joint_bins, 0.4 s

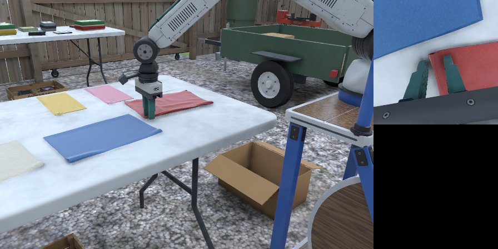R joints -48 54 78 -1 48 -37, 717 504 754, 1 0 -100, 100 -7 1, 25. Camera -160 1045 1159, 71 -58 -40, -62 -78 2

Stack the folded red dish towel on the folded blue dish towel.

130 130 123 128 130 126 1
